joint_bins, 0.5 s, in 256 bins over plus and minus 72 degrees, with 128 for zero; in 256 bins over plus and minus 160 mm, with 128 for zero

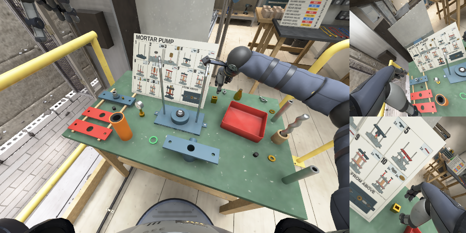R joints 84 42 -81 94 53 -78 64, 642 -212 863, 0 0 -100, 98 -20 0, 42, tips 15 19 124, 23 76 126, 6 76 125, -10 41 65, -21 39 60. L joints 112 50 -55 106 87 -115 52, 448 242 1176, 0 0 -100, -100 0 0, 96, tips 15 12 123, 21 -106 124, 4 -106 125, -13 -107 122, -28 -104 102. Torso joints 556. Base. Camera 127 0 1263, 64 0 -77, 0 -100 0

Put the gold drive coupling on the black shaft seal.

125 125 127 124 123 128 135 114 128 126 128 128 130 128 128 128 128 128 128 128 128 128 128 128 128 128 128 128 128 128 255 128 128 128 128 128 128 128 128 128 128 128 128 128 128 128 128 128 128 128
